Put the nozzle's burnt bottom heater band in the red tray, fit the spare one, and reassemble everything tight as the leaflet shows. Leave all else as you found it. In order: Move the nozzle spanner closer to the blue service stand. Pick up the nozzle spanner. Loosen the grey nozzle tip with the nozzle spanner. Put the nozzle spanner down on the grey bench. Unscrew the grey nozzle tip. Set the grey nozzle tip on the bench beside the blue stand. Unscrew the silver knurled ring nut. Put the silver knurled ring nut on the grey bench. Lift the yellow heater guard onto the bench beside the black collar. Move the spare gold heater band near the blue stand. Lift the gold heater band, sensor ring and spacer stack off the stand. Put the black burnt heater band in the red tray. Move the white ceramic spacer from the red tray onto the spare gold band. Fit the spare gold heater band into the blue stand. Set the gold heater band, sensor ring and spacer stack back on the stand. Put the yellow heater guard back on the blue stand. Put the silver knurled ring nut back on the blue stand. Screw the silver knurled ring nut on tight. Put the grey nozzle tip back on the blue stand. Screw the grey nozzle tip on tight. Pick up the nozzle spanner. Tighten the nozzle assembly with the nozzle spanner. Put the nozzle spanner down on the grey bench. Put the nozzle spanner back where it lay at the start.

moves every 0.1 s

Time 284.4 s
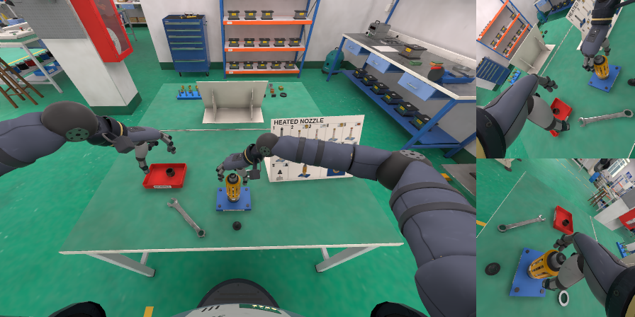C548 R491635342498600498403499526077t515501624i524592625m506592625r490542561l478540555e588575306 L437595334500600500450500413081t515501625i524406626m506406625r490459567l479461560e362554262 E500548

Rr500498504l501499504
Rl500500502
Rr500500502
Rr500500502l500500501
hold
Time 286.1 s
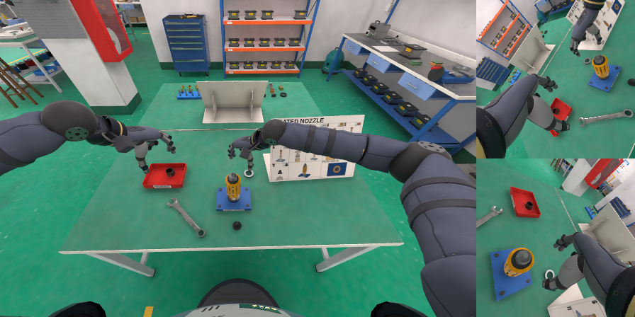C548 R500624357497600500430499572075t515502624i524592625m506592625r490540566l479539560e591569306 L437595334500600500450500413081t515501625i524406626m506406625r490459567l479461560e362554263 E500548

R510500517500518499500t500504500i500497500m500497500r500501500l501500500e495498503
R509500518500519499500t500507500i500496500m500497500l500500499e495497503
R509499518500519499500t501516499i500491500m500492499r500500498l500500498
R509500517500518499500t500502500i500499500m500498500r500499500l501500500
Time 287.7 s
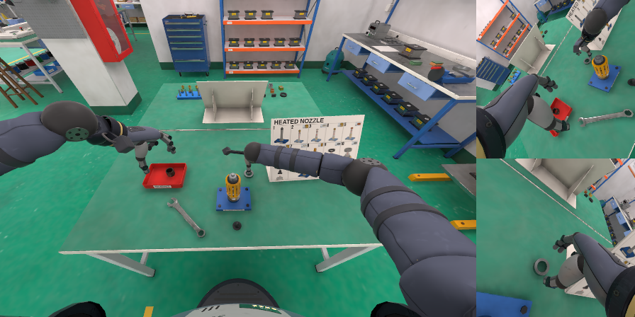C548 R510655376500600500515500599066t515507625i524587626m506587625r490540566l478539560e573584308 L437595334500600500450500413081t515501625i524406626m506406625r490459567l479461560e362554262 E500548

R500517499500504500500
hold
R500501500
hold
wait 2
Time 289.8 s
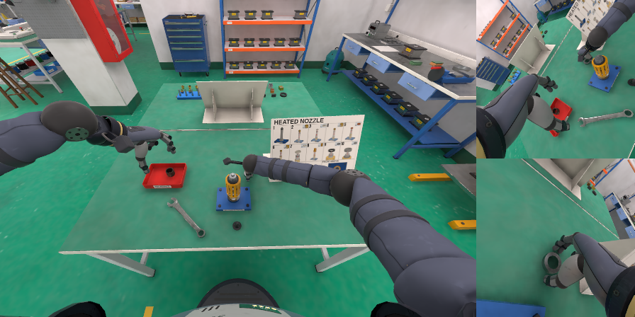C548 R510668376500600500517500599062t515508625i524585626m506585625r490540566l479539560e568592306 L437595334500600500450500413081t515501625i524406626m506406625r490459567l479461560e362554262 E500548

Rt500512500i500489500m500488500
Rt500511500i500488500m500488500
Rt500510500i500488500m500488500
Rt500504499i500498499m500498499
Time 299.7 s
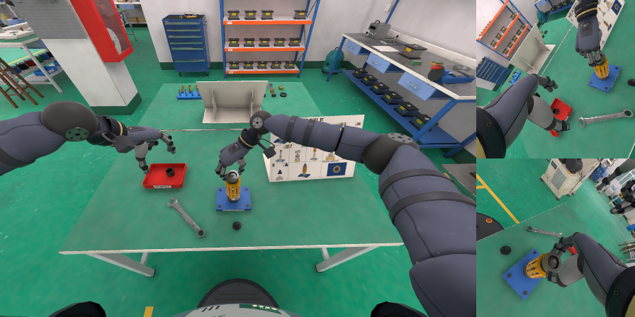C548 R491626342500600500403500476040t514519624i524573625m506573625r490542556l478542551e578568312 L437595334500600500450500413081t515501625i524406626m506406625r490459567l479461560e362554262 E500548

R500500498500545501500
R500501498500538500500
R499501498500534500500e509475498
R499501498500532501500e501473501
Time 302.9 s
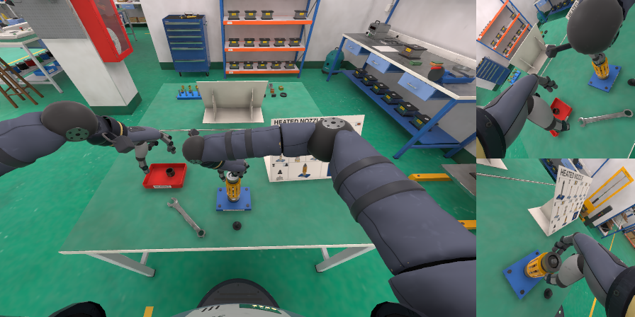C548 R491626341500600500588500547054t515512625i523581626m506581626r490542558l478540553e546561317 L437595334500600500450500413081t515501625i524406626m506406625r490459567l479461560e362555263 E500548

Rt500499500m500501500r500498507l501498506
Ri500499500r500500504
R500500500500497500500r500500503l501499504
R500500500500479500500r500500502
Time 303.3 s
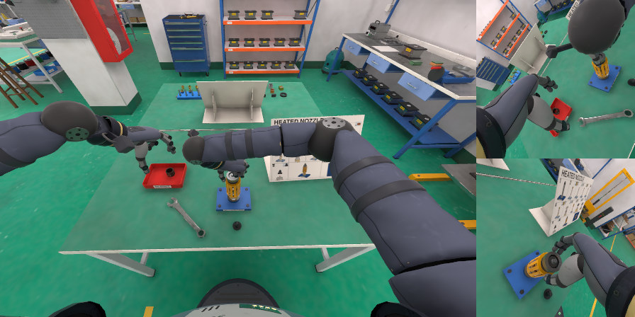C548 R491626341500600500586500552054t515512625i523581626m506581626r490541563l479539558e546561316 L437595334500600500450500413081t515501625i524406626m506406625r490459567l479461560e362555262 E500548

R500499500500459500500l500500502e527484502
R501499500500449500500r500500502
R502500499500447500500r500500502e541480500
R501501499500446500500r500499501
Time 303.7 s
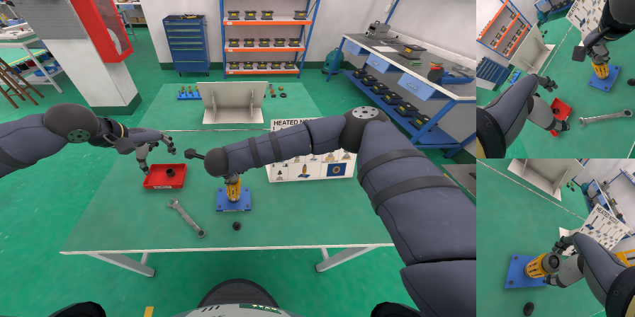C548 R491627341500600500528500596054t515512625i523581626m506581626r490541566l479539560e559555317 L437596334500600500450500413081t515501625i524406626m506406625r490459567l479461560e362555263 E500548

R500499500500446501500e546485493
R500499500500447501500
R501499500500448501500e539487489
R501500500500450501500
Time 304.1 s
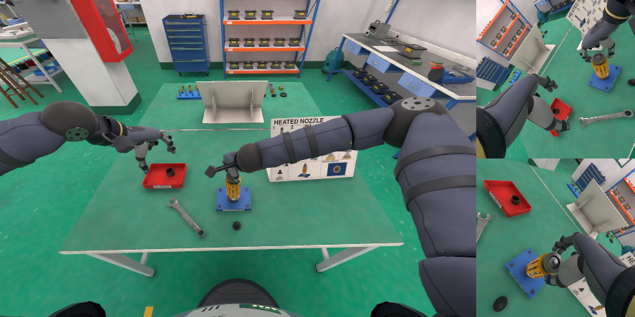C548 R491626341500600500452500588054t515512625i523581626m506581626r490540566l479539560e576548313 L437595334500600500450500413081t515501625i524406626m506406625r490459567l479461560e362555262 E500548

R501500500499452501500e518481492
R500500501499461501500e504473495
R500498502500472501500
R499499501500478501500
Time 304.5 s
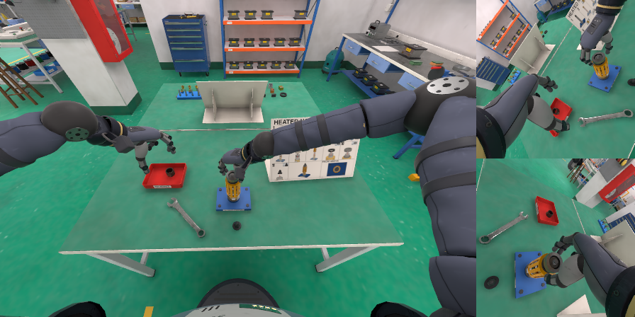C548 R491626341500600500415500552054t515512625i523581626m506581626r490540566l479539560e580539311 L437595334500600500450500413081t515501625i524406626m506406625r490459567l479461560e362555262 E500548

R500499501500479501500
R500499502500479500500e505508500
R500500501500477500500e517535500
R501501500500474500500e518554500
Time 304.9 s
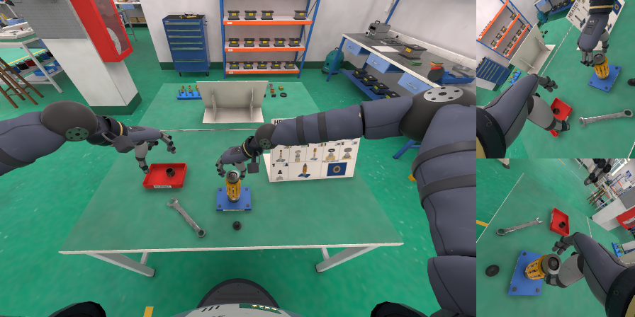C548 R491626341500600499402500522054t515512625i523581626m506581626r490540566l479539560e581543311 L437595334500600500450500413081t515501625i524406626m506406625r490459567l479461560e362555263 E500548

R502500500500471500500e511554499 Le500498500
R501500500500468500500e500550499
R500500500500460500500
R499500500500452500500
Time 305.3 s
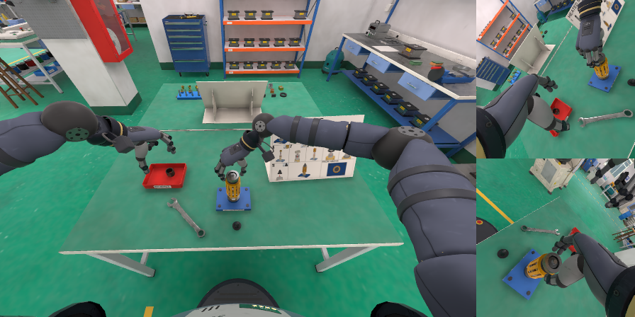C548 R491626341500600499405500470054t515512625i523581626m506581626r490540566l479539560e581563311 L437595334500600500450500413081t515501625i524406626m506406625r490459567l479461560e362554263 E500548

R499500500500447500500
R499501500500446500500
R499500500500446500500e444498509
R499500500501447500500
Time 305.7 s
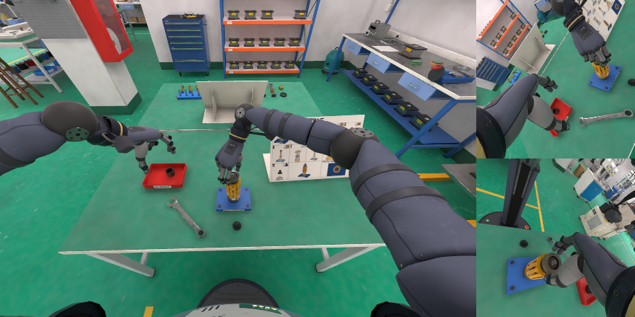C548 R491626341499600499454498411054t515512625i523581626m506581626r490540566l479539560e561567315 L437595334500600500450500413081t515501625i524406626m506406625r490459567l479461560e362554262 E500548

R500499500501447499500
R500500500501446498500
R500499500501446498500e451489496
R500500501501450499500
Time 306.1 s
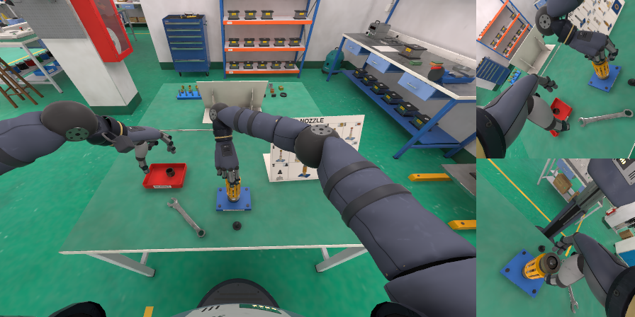C548 R491626341499600498529499404054t515512625i523581626m506581626r490540566l479539560e540565315 L437595334500600500450500413081t515501625i524406626m506406625r490459567l479461560e362554262 E500548

R502500502502468499500
R503501502
hold
hold
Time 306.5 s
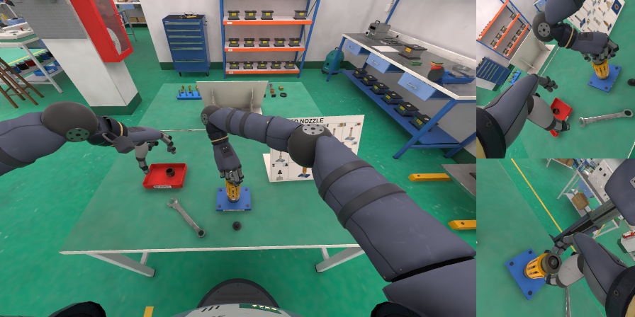C548 R491626341500600499547500412054t515512625i523581626m506581626r490540566l479539560e535564315 L437595334500600500450500413081t515501625i524406626m506406625r490459567l479461560e362554262 E500548

hold
Rt500504500i500496500m500495500
Rt500512500i500488500m500488500
R501500500500499500500t500503499i500499499m500498499
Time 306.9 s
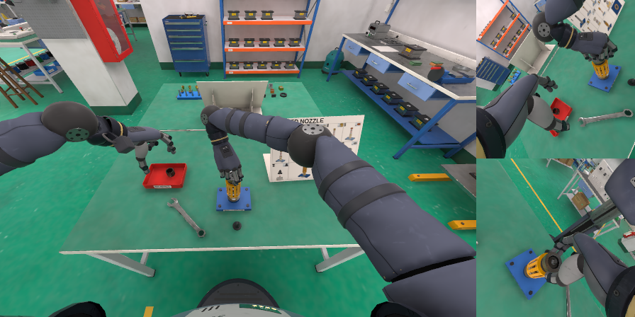C548 R492626341500600500547500412043t515517625i524575626m506575626r490540566l479539560e535564315 L437595334500600500450500413081t515501625i524406626m506406625r490459567l479461560e362554262 E500548

R501500500t501513498i500495499m500495498r500500498l500500498
Rt502524494i499490498m500490496r500500497
Rt503532491i499485497m500486496r500500497l501500497
R500499499500504500500m500486496r500500497
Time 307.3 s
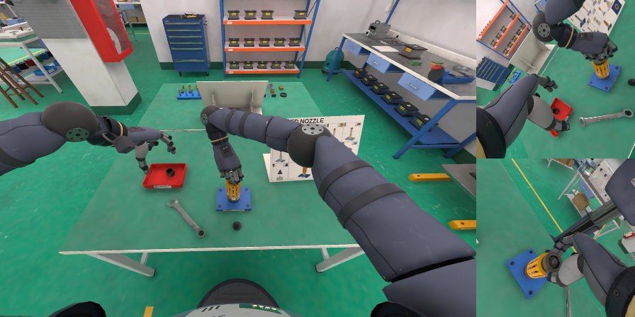C548 R492626341500600500547500412040t515519624i524574625m506574625r490540563l479539557e535564315 L437595334500600500450500413081t515501625i524406626m506406625r490459567l479461560e362554262 E500548

R501499499500522500500t503531491i498484497m500484496r500500497l501501497
R501500499500541500500i498485497r500500497e525505504
R501500499500552500500r500500497l500500498
R500500500500554500500m499485495r500501497l500500498
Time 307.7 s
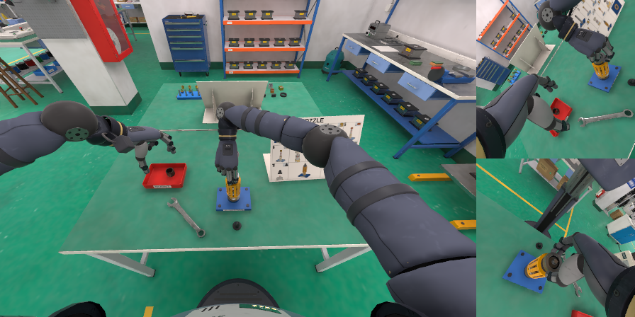C548 R492626341501600500489500401040t515519624i524573625m506574625r490540559l479540554e545565316 L437595334500600500450500413081t515501625i524406626m506406625r490459567l479461560e362554262 E500548

R500500500500554501500e554505501
R500500500500553501500
R500500500500553501500r499501498l500501498
R500500500500554501500e556499489
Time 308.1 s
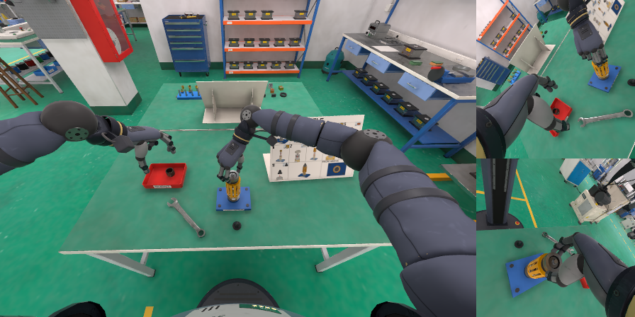C548 R492626341500600499422500437040t515519624i524573625m506574625r490541557l479540552e567568315 L437595334500600500450500413081t515501625i524406626m506406625r490459567l479461560e362554262 E500548

R500500500501553500500
R500500500500551500500r500502499l500501499e540484489
R500500501500544501500e527475493
R501500501500536501500
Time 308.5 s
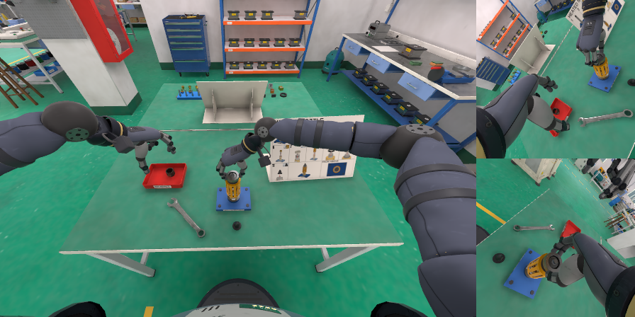C548 R491626341500600499400500501040t515519624i524573625m506574625r490543556l478542551e584561311 L437595334500600500450500413081t515501625i524406626m506406625r490459567l479461560e362554263 E500548

R501500501501532500500t503529492i498487497m500486496
R500500501500531500500t502524494i498489498m500488497
R501500501500529500500t502527493i498487497m500487496e496471501
R501500500500528500500t501522495i499490498m500489497
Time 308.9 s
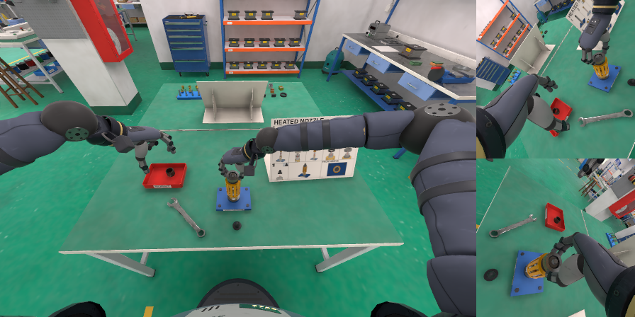C548 R492626341499600500410499543040t515519624i524574625m506574625r490543555l478542551e586550310 L437595334500600500450500413081t515501625i524406626m506406625r490459567l479461560e362554263 E500548

R500500500500528500500t502524494i499488497m500488496
R501500500499532499500t502527493i499487497m500486496
R501500501500539500500
R501500501500545500500t503531491i498485497m499484495e483517507 Le500499500
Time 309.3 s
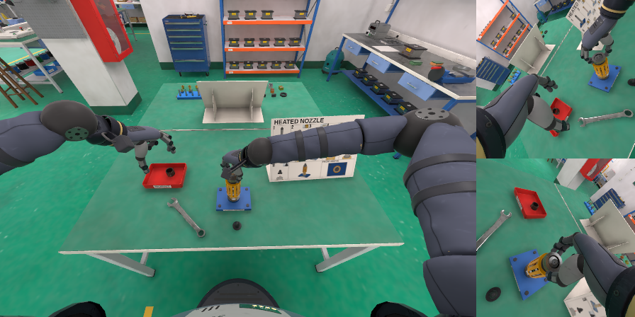C548 R492626341499600500442500582040t515519624i525574625m507575625r490543556l478542551e584552311 L437595334500600500450500413081t515501625i524406626m506406625r490459567l479461560e362554262 E500548

R501500501500549500500m499484495
R500500501500552499500t503531491e463513511
R501500501500554499500e456511511 Le501503499
R501500501500554499500t502526493i498488497m500487496
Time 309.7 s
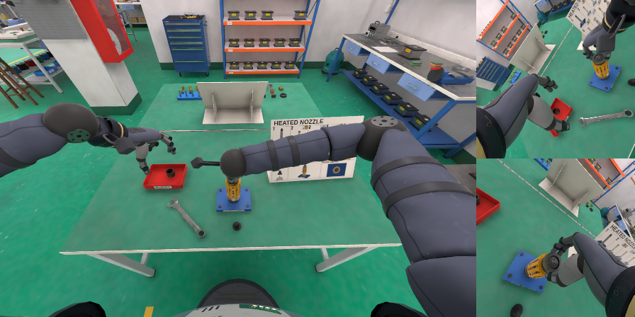C548 R491627342499600500515500599040t515519624i524573625m506574625r490543555l478542551e570559315 L437596334500600500450500413081t515501625i524406626m506406625r490459567l479461560e362554263 E500548

R501500500500554499500t502524494i498490498m500489497
R501500500500554499500t502525494i498489498e454510503
R501500500500553499500e454493502
R501499499500546499500t502517497i499493499m500492498e463491500
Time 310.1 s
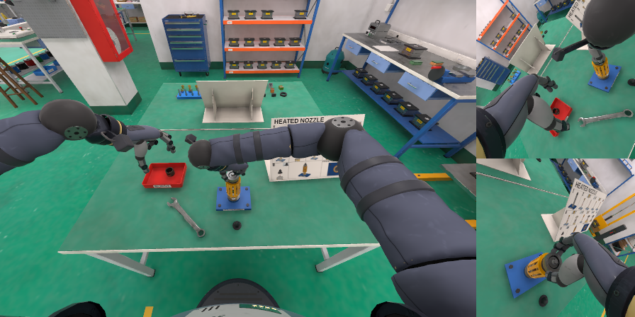C548 R491626342500600501580500560040t515519624i524573625m506574625r490543555l478542551e551561317 L437594334500600500450500413081t515501625i524406626m506406625r490459567l479461560e362555263 E500548

R501499499500527500500t500504500i500498500m500498500
R501500499500509500500t500499500i500501500m500501500
Rt500498500i500502500m500502500
R501500499t500497500i500504500m500503500
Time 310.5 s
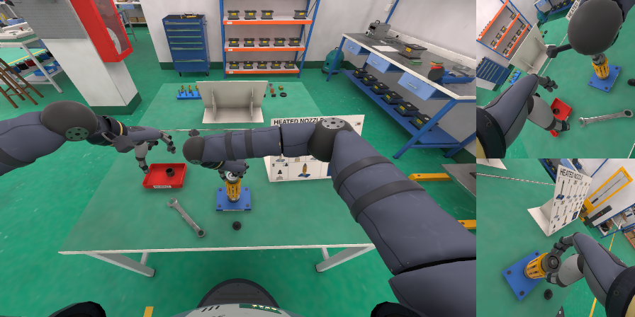C548 R492626341500600501588499547045t515516625i524575626m506575626r490543555l478542551e545561316 L437595334500600500450500413081t515501625i524406626m506406625r490459567l479461560e362555262 E500548

Rt500495500i500505500m500505500r500499501l500500501
Rr500498504l500499504
Rt500498500i500503500l501497504
Rr500499507l500499504
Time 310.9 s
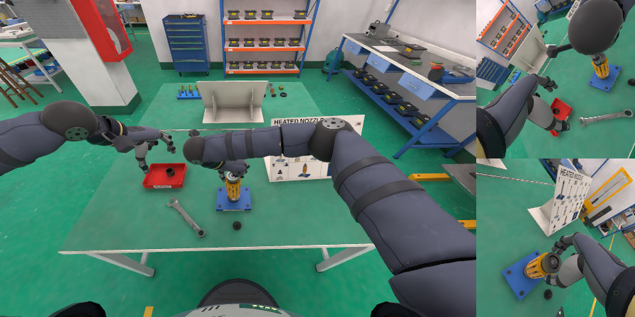C548 R492626341501600501588499547054t515512625i524580626m506580626r490541559l478539554e546561316 L437595334500600500450500413081t515501625i524406626m506406625r490459567l479461560e362555262 E500548

Rt500501500r500499505l500500503
Rr500500504l500500503
Rr500500502
Rr500500502l501500502
hold
Rl501500501
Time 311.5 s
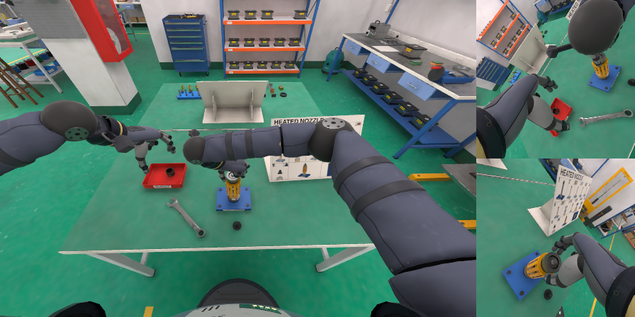C548 R492626341500600501588499547054t515512625i524581626m506580626r490540565l478540558e546561316 L437595334500600500450500413081t515501625i524406626m506406625r490459567l479461560e362555262 E500548

R500500500500494500500
R500500500500474500500
R501499500500456500500e530484502
R502499500500448500500
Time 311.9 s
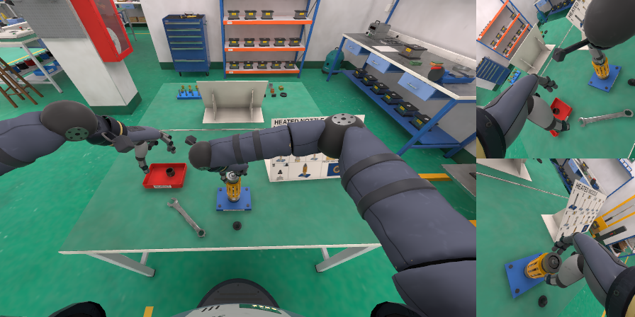C548 R492626341500600501567499574054t515512625i524581626m506580626r490540566l479539559e552558317 L437595334500600500450500413081t515501625i524406626m506406625r490459567l479461560e363555262 E500548

R501500500500447501500e540479498
R500500500500447501500
R500499500500447500500
R500500499500447500500e544489490
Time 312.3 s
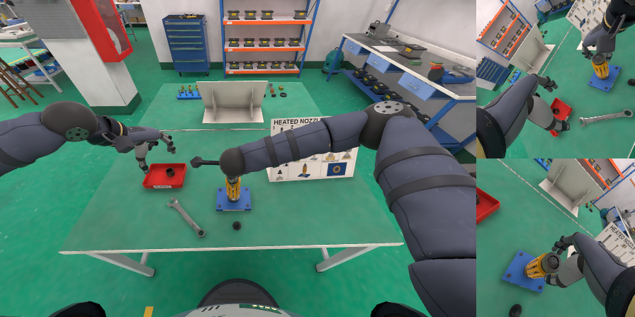C548 R492626342500600500495500600054t515512625i524581626m506580626r490540566l479539559e570551315 L437595334500600500450500413081t515501625i524406626m506406625r490459567l479461560e362555262 E500548

R501500500500448501500
R501500500499450501500e528485490
R501500500499453501500
R500499501500463501500e500471496
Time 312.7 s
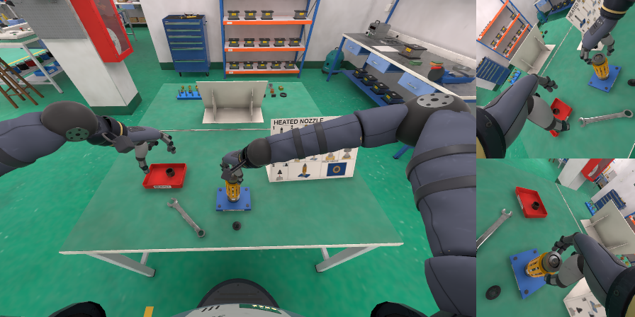C548 R492627341501600500429501570054t515512625i524581626m506580626r490540566l479539559e581545311 L437595334500600500450500413081t515501625i524406626m506406625r490459567l479461560e362555263 E500548

R499499501500474501500
R499499501500479501500
R500499502500480501500e495492500
R500499502500480500500e505514501
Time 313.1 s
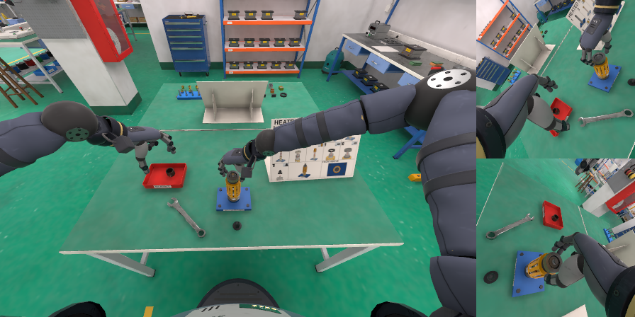C548 R492627341500600500409500541054t515512625i524581626m506580626r490540566l479539559e579536311 L437595334500600500450500413081t515501625i524406626m506406625r490459567l479461560e363555263 E500548

R500500501500477500500e518539500
R501501499500473500500e519553499
R501500500500471500500e511555498
R501500500500468500500e498551500
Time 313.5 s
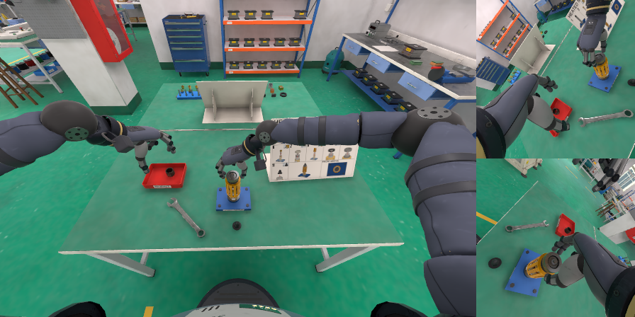C548 R491626341500600500400500505054t515512625i524581626m506580626r490540566l479539559e584554311 L437595334500600500450500413081t515501625i524406626m506406625r490459567l479461560e362555262 E500548

R500500500500459500500
R500500500500451500500
R499501500500447500500
R499501500500446500500
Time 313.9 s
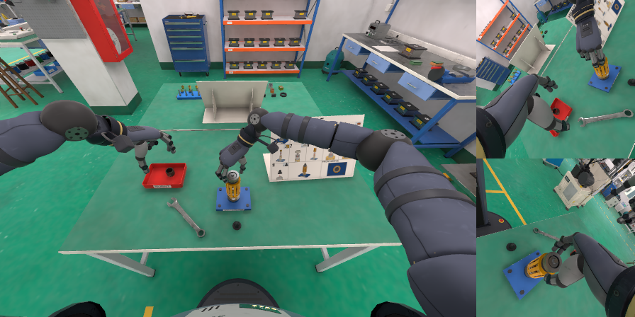C548 R492626342500600500419499442054t515512625i524581626m506580626r490540566l479539559e573567314 L437595334500600500450500413081t515501625i524406626m506406625r490459567l479461560e362555263 E500548

R499500500500446499500e442498509
R499499500501447499500
R499499500501447499500
R500500500501446499500e446490499
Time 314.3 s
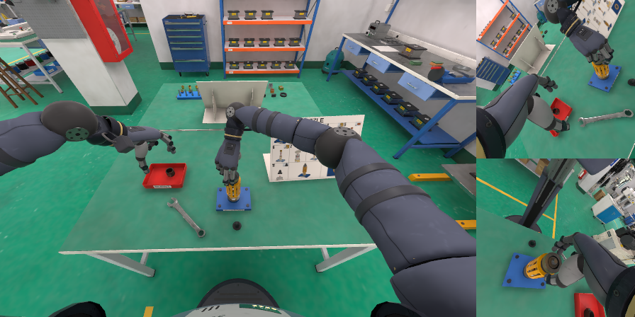C548 R492626341499600499483499401054t515512625i524581626m506580626r490540566l479539559e550567316 L437595334500600500450500413081t515501625i524406626m506406625r490459567l479461560e362555263 E500548

R500500500501446499500
R501499501502451498500
R501499501501470498500
hold
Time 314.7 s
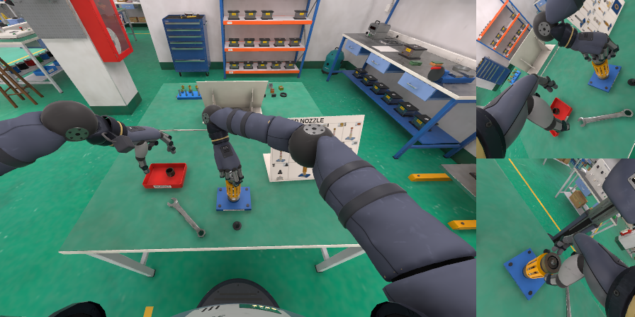C548 R492626341500600499546499411054t515512625i524581626m506580626r490540566l479539559e536564315 L437595334500600500450500413081t515501625i524406626m506406625r490459567l479461560e363555263 E500548

hold
Rt500505500i499495500m500495500
Rt500512500i499488500m500489500
Rt500508499i499496499m500496499
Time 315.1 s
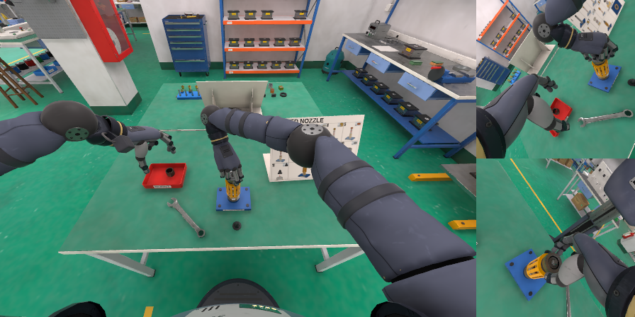C548 R492626341500600499547499412044t515516625i524575626m506575626r490540566l479539559e535564315 L437595334500600500450500413081t515501625i524406626m506406625r490459567l479461560e362555262 E500548

Rt501518496i499493498m500493497r500500497l500500498
Rt502529492i499489497m499488495
Rt502530492i499487498m499487496r500500497l500500497
R500499499501504500500t502531491i499485497m500484496r500500497
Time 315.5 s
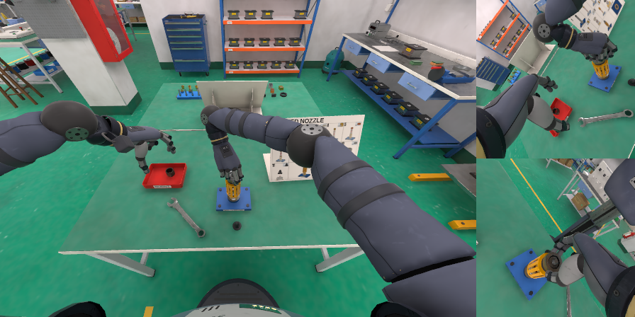C548 R492626341501600499547499412040t515519624i523574625m506575625r490540563l479540557e535564314 L437595334500600500450500413081t515501625i524406626m506406625r490459567l479461560e362555262 E500548

R500499499501523500500r500500497l501501498
R500500499500543500500m500484495r500500497l501501498e526504504
R500500500500552501500r500500497l500501498
R501500500500553501500
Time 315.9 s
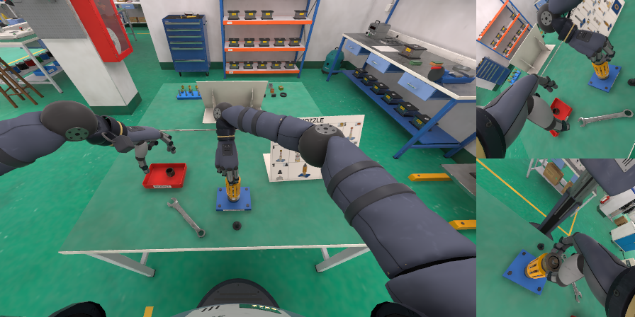C548 R492626341501600500497500400040t515519624i524573625m507574625r490540559l479541554e545565316 L437595334500600500450500413081t515501625i524406626m506406625r490459567l479461560e362555262 E500548

R501500500500554501500r500501497l500500498e556506500
R500500500500554500500
R500500500500553500500e557500492
R500500500500553501500r499501499l500501499
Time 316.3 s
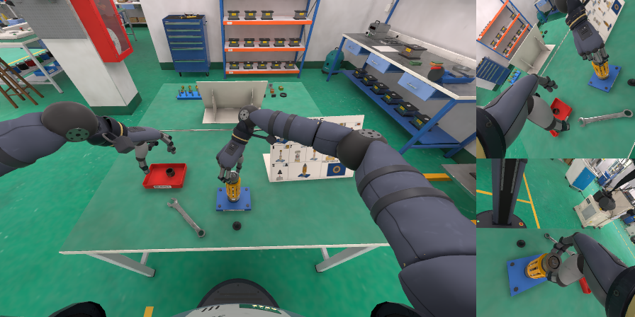C548 R492627341501600499427500431040t515519624i524573625m507574625r490541557l479541552e568567315 L437595334500600500450500413081t515501625i524406626m506406625r490459567l479461560e362555263 E500548

R500500501500553500500
R500500501500550500500e538482490
R500500501501543500500
R501500501501536500500e516470496
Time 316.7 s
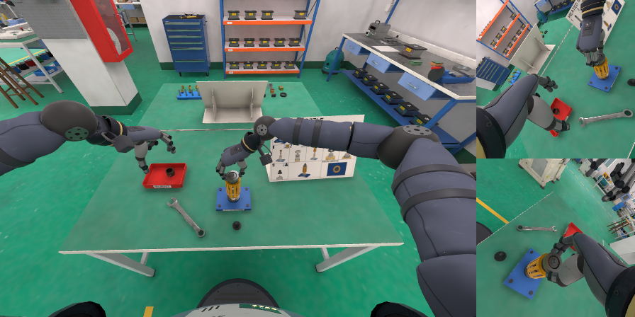C548 R491626341500600499400500496040t515519624i524573625m507574625r490542556l478542551e584561311 L437595334500600500450500413081t515501625i524406626m506406625r490459567l479461560e362555263 E500548

R501500501501532500500
R501500501500531500500
R501500500500530500500t504531491r500501499e503493499
R501500500500530500500
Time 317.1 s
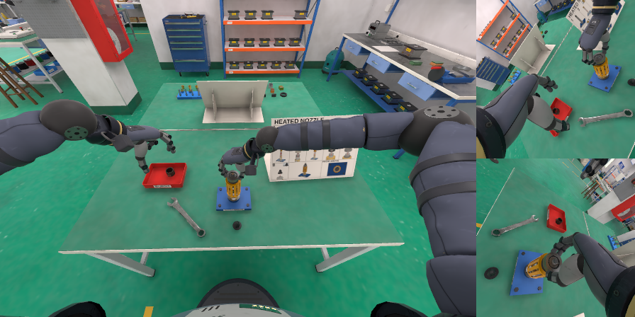C548 R492626341500600500408500540040t515519624i524573625m507574625r490542556l478542551e587552310 L437595334500600500450500413081t515501625i524406626m506406625r490459567l479461560e363555263 E500548

R501500501500531500500
R501500500500536500500
R501500500500542500500
R501500501500547500500e477516508
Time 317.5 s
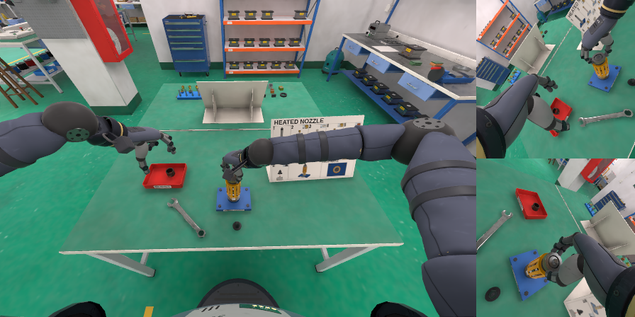C548 R492627341499600500441499580040t516520624i524574625m507574625r490543556l478542551e585558310 L437596334500600500450500413081t515501625i524406626m506406625r490459567l479461560e362555262 E500548

R501500501500551499500
R500500500500553499500e458512512
R500500500500554499500
R501500500500554500500
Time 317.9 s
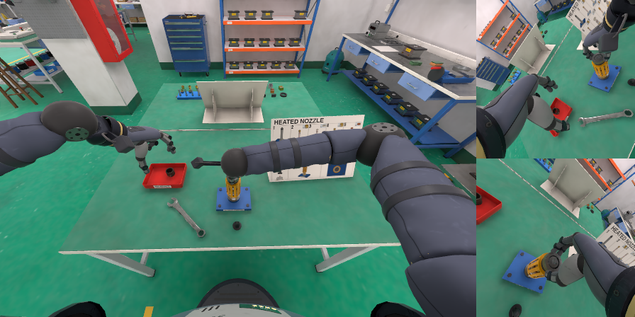C548 R492627341499600501513500599040t516519624i524573625m507574625r490543556l478542551e569564315 L437595334500600500450500413081t515501625i524406626m506406625r490459567l479461560e362555263 E500548

R501500500500554500500e453513504
R501500500499554499500e452495504
R501500500499553499500t502530491m499485496e454481503
R501500500500539499500t501515497i499493499m499493498e468482501
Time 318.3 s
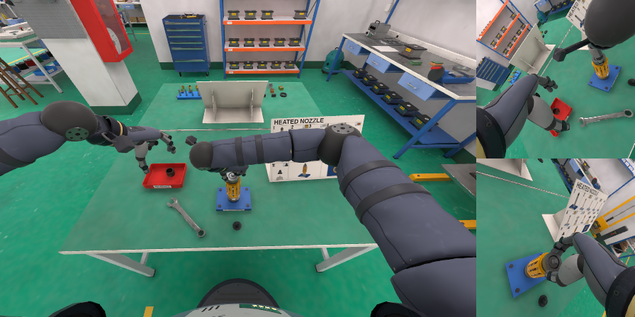C548 R492627341500600500579500561040t516519624i524573625m507574625r490543556l478542551e550564316 L437595334500600500450500413081t515501625i524406626m506406625r490459567l479461560e362555263 E500548

R501499499500518499500t500499500i500501500m501500500
R501499499500505500500t500498500i500502500m500501500
Rt500498500i500503500m500503500
Rt500498500i500504500m500504500
